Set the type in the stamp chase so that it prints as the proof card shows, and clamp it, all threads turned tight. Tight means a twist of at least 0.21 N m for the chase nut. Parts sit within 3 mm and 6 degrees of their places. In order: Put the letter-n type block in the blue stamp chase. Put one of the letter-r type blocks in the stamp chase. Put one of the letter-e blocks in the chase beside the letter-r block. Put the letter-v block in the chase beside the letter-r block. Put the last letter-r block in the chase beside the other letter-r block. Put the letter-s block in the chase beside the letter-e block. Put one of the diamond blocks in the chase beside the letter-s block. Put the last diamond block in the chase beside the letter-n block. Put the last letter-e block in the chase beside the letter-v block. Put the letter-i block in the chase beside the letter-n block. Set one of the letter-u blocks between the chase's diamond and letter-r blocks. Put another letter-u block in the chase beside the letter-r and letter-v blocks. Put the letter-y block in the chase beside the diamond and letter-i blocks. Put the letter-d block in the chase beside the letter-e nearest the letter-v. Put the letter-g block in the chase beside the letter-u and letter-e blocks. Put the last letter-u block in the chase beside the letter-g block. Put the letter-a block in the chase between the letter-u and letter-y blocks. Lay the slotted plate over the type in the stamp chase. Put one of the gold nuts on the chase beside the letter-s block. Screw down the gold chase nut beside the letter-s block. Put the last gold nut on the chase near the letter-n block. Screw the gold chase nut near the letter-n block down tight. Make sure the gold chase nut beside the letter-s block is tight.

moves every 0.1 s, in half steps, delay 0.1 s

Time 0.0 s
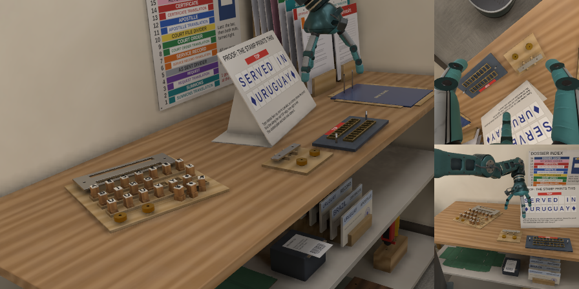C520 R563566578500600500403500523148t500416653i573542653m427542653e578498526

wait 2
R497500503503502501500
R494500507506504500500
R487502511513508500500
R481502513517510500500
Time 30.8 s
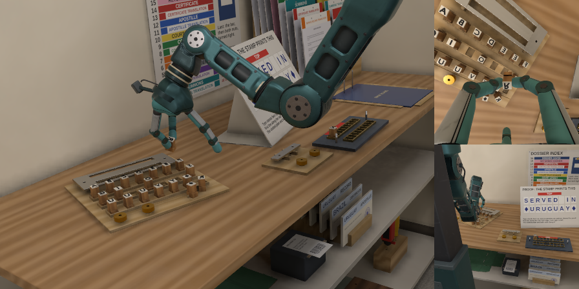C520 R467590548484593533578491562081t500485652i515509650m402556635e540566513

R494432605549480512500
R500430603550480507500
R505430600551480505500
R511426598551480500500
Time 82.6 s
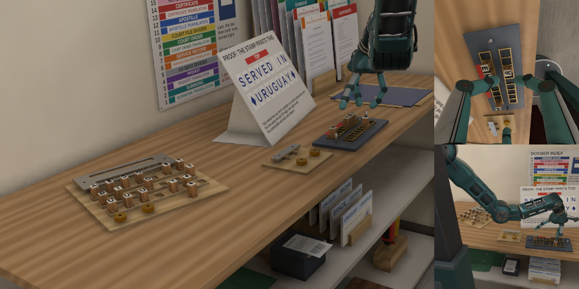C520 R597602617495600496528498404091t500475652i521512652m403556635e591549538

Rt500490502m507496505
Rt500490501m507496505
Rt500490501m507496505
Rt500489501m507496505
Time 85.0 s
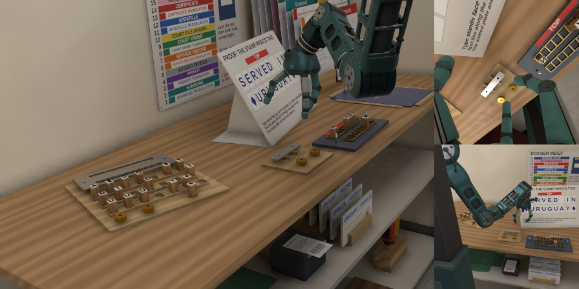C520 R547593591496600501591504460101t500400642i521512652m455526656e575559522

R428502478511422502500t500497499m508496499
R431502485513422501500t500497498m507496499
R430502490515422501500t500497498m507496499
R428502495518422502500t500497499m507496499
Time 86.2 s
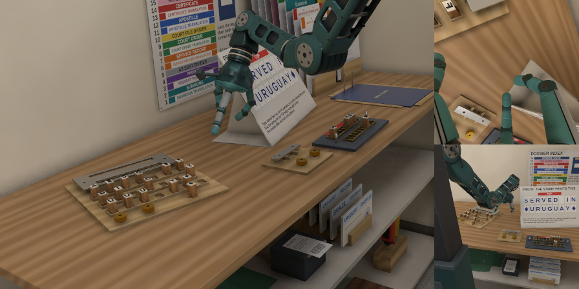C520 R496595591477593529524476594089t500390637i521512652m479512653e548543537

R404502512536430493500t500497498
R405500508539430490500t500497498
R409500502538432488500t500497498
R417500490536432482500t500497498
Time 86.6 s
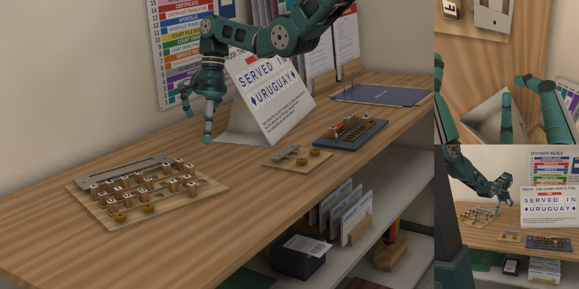C520 R478595594467587537480455587091t500387635i521512652m479512653e537535539

R428500478535432479500t500496497
R442500464531432474500t500495496
R458500451527432471500t500494494
R481500437521432464500
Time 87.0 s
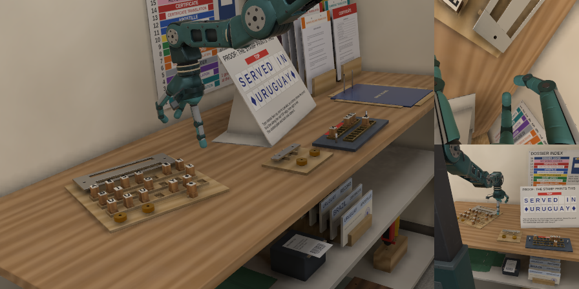C520 R461595589460583539431445547095t500381630i521512652m479512653e522524534

R502504425517434460500
R520506416512436457500
R534510408507436455500
R545514409500438453500
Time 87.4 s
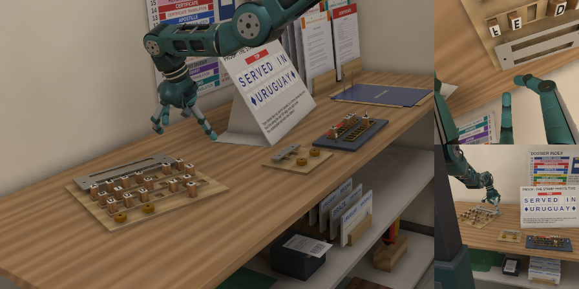C520 R461596575467589531407463507097t500377626i521512652m479512653e520529526

R550520411495438453500t500499499
R549528424495442457500
R540534440493450464500
R528534462494460472500t500500501
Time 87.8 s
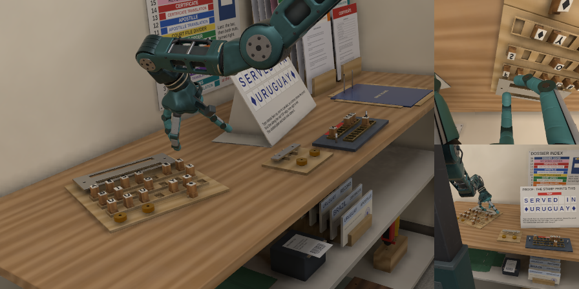C520 R471600557486597518407494465098t500377626i521512652m479512653e523538514

R518532478495470481500
R509522490498482490500
hold
Rt500499499
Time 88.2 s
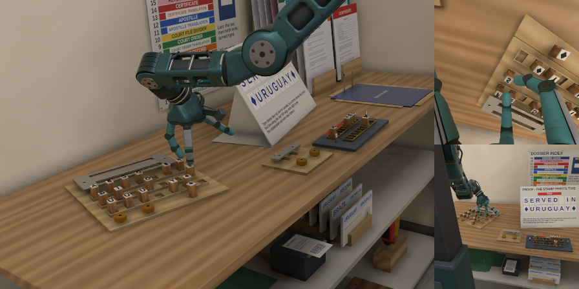C520 R475606551498599513417505445097t500377626i521512652m479512653e523540511

hold
R501500502
R504506505t500500501
R507516508
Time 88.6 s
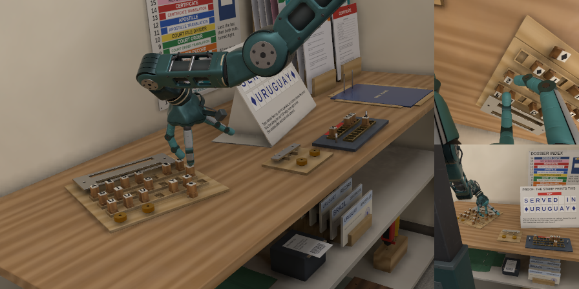C520 R476607551498599513417505444098t500377626i521512652m479512653e524540511

R507524506t500499500
R501528504t500497497
R498524501t500498498
R500520500t500498498
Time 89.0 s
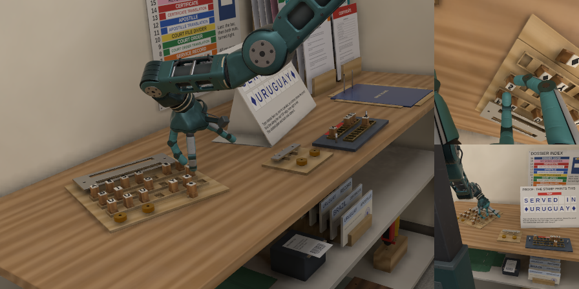C520 R477612552498599513417505444097t500378627i521512652m479512653e523539512

R500512500
R500506500
hold
hold
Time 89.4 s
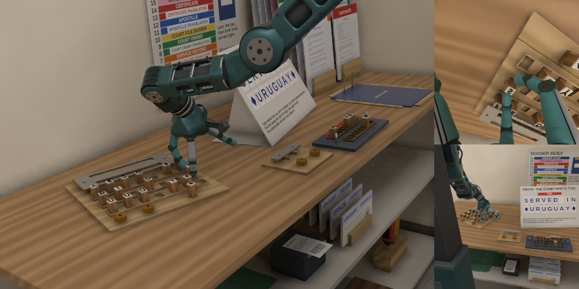C520 R477614552498599513417505444097t500377626i521512652m479512653e522538512

hold
Rt500499499i497498500m503498500
Ri493496497m507496497
Ri493496497m507496497
Ri493496497m507496497
Ri493496496m507496496
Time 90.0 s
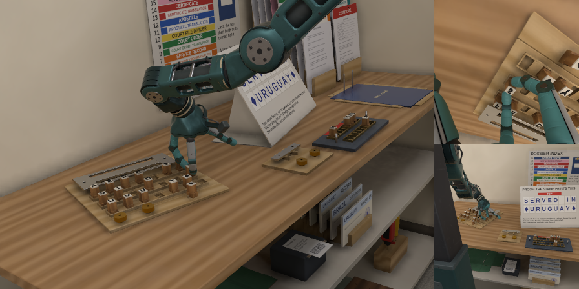C520 R476614552498599513417505444090t500377626i515509650m484509651e522538512

hold
hold
hold
hold
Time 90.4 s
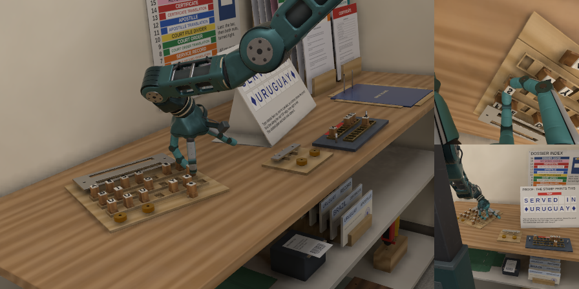C520 R476614552498599513417505444088t500377626i514508649m486508650e522538512

R500476500
R503452503
R526442518498498501500
R552448536
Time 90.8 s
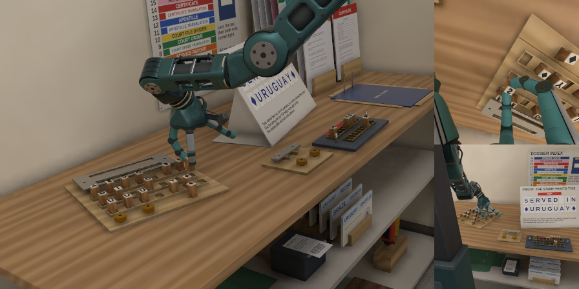C520 R477608553497599513417505444088t500377625i514508649m486508650e524540512

R575466553498496501500
R585486562501494502500
R593498566501494502500
R590500565499494503500
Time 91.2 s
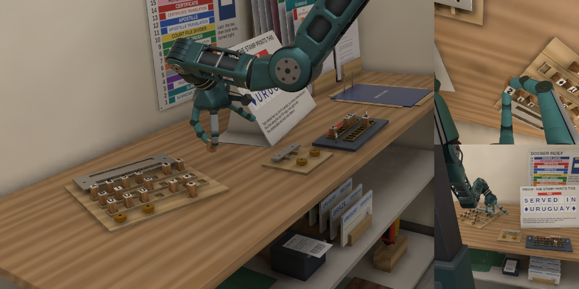C520 R492602563495599512419503441088t500377625i514508649m486508650e536549513

R590500565499492503500
R588500563501492504500
R590500565501492504500
R588500565501492504500
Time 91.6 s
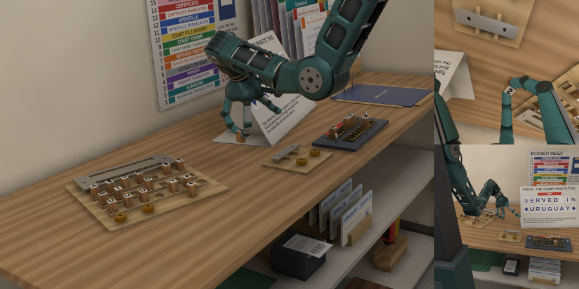C520 R514601578491599511423500436088t500377625i514508649m486508650e553556516

R588500565501492504500
R588500563501490504500
R590500565501490504500
R590500563501492504500
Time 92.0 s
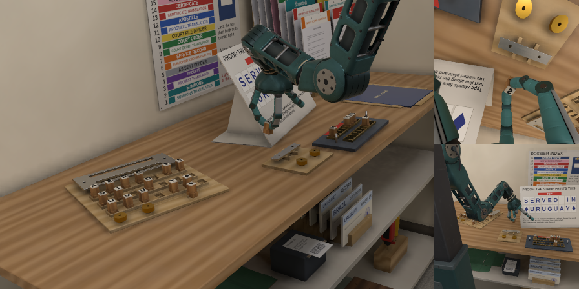C520 R530601589488599511427498432088t500377625i514508649m486508650e560558518

R590498565501492504500
R588498565501490504500
R588500565501490504500
R588500565501492504500
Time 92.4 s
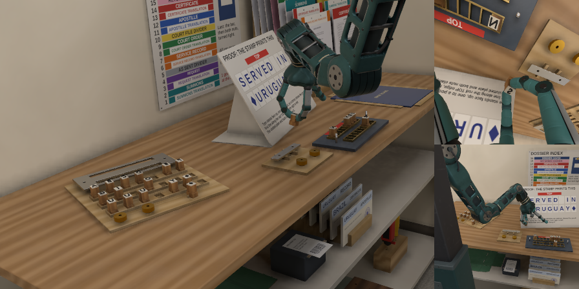C520 R549601602484598510432496427088t500377625i514508649m486508650e567557522

R590500565501492504500
R590498565501492504500
R588498563501492504500
R588498563501494504500
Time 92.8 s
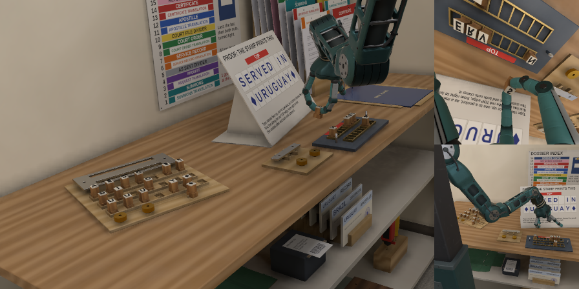C520 R570601617480598508438494422088t500377625i514508649m486508650e577553533

R588500563501494504500
R588500563503494503500
R581504557503496501500
R569506549503498501500
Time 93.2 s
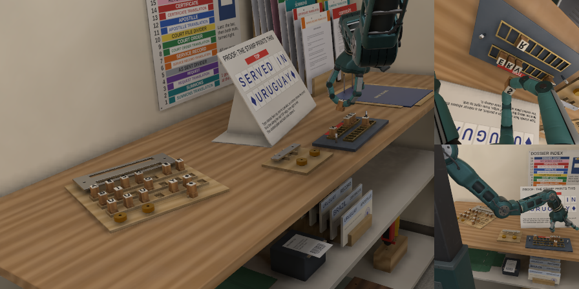C520 R587602628477597508441493420088t500377625i514508649m486508650e583547542

R550510537503498501500
R532514524
R515512511
hold
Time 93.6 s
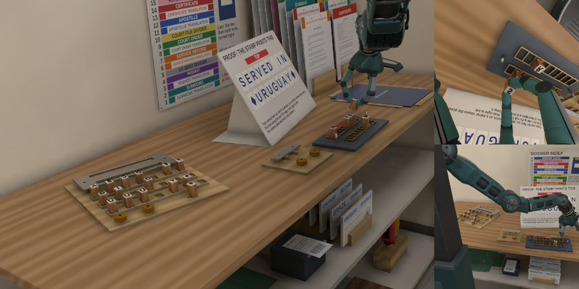C520 R597604635476597508442493419088t500377625i514508649m486508650e590539551

hold
hold
R497508499495496493500
R496518500492494490500
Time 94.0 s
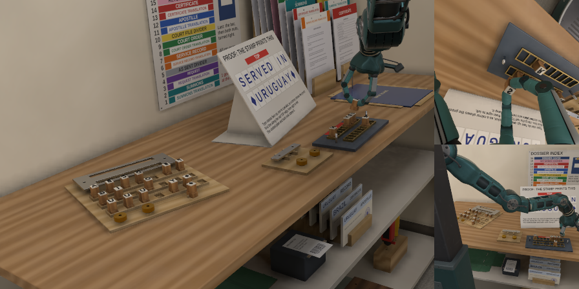C520 R597605635478597507443493418088t500377625i514508649m486508650e590538552

R496522501495496491500
R498526501
R500522500
R499516498
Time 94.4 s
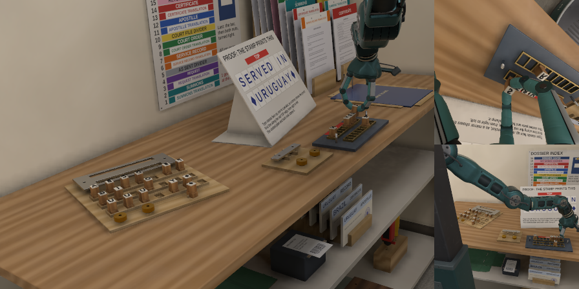C520 R596609635481598504444493418088t500377625i514508649m486508650e589535554

R500512500
R500508500
R503504501
hold
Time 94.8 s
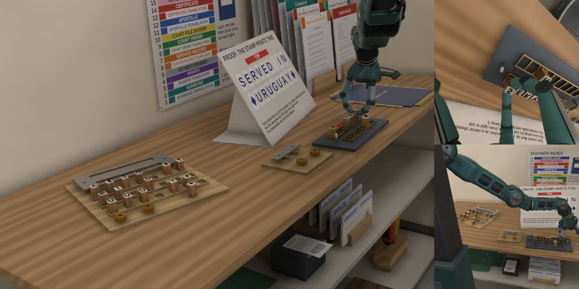C520 R596612635481598505444493418088t500377625i514508649m486508650e589534555

R504500500
hold
R500504500499500498500
R498506501500500494500
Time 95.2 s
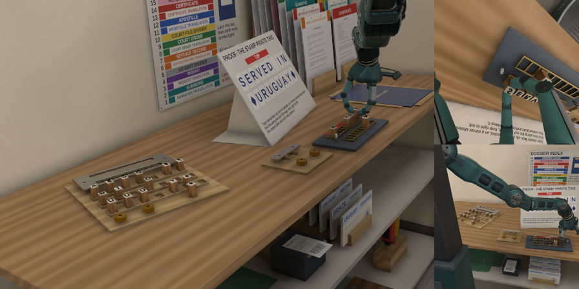C520 R597612635481598505444493418088t500377625i514508649m486508650e589533556

R493506498503500486500
R490506497505500479500
R490506497505500479500
R493502498504500483500
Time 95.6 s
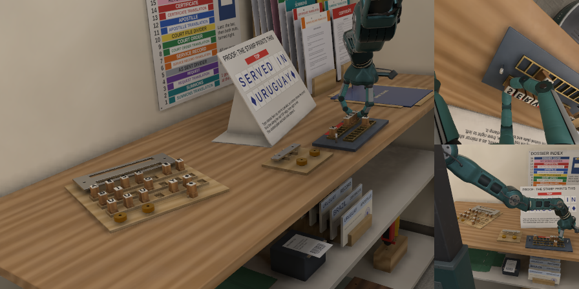C520 R596613635492599506443501418088t500377625i514508649m486508650e586536554

hold
hold
hold
Rt500499499i503502499m497502499
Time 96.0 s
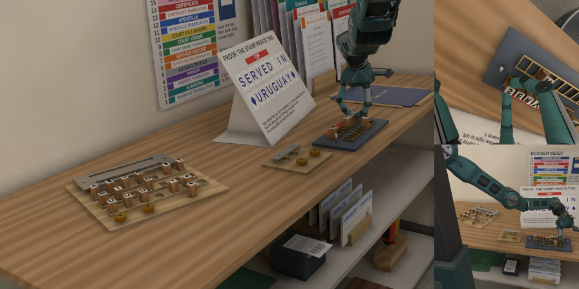C520 R596614635497600508443505418088t500377625i514508649m486508650e584537553

hold
hold
Rt500501501i503502499m497502499
Ri505503502m496502502
